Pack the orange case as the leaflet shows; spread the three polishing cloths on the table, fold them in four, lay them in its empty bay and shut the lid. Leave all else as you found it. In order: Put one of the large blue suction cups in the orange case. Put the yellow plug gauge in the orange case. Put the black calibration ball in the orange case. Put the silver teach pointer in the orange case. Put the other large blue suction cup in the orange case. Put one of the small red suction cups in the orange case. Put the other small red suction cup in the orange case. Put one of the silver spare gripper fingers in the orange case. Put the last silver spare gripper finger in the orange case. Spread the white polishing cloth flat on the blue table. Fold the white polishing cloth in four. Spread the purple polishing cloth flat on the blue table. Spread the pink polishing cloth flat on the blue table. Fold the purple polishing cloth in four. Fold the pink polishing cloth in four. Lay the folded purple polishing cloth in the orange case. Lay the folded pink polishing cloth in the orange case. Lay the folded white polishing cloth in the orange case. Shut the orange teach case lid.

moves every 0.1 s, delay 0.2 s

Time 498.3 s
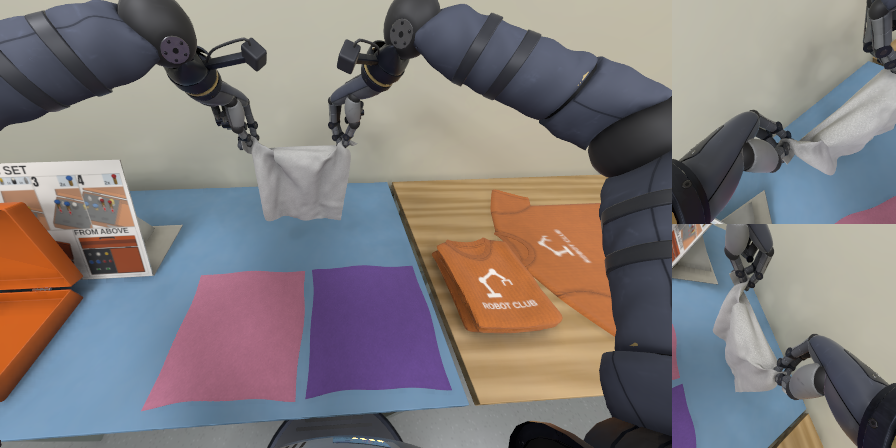C546 R501561369500600500432500573000t517545622i525554625m507556624r489543556l478542551e585532312 L449561364500600500498500400000t519444618i527439627m505458618r490457556l478459551e388527289 E497546

R472509480 L472509481500504500500
R472509480 L472509481500505500500
R473509481 L472509481500505500500
R473510482 L473509481499505501500
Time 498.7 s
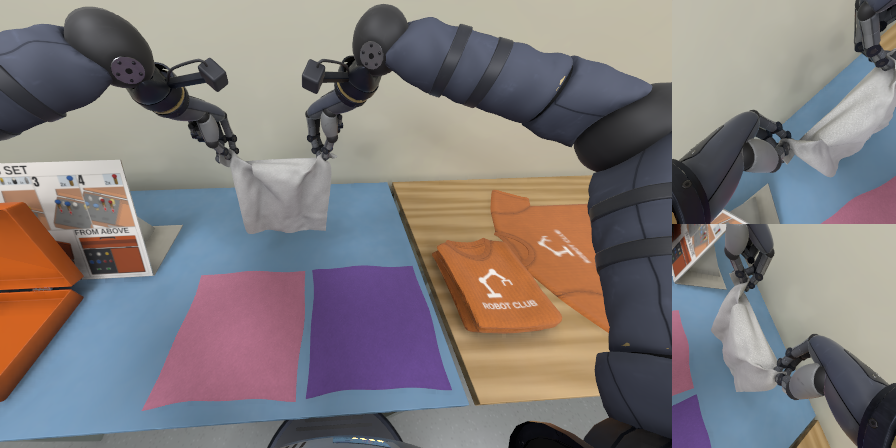C546 R490564361500600500432500573000t517545622i525554625m507556624r489543556l478542551e581531313 L438565357500600500492500400000t519444618i527439627m505459618r490457556l478459551e378532280 E497546

R474513482 L474513482499504501500
R477517484e485498503 L477518484500504500500e484512474
R485524489 L486525489
R493529495 L495529496
